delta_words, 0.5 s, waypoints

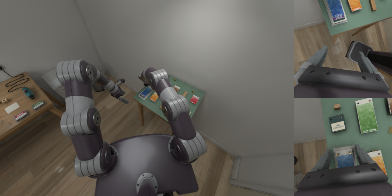R 38 711 636, 29 88 37, 79 0 -61, 75. L -176 649 447, 43 90 8, 38 -10 -92, 94. Base. Camera 761, 0 83 56, 100 0 0

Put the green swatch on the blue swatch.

R right 83 up 32 away 31 tipaway 2 tipright 2 L right 0 tipaway 0 B500500500
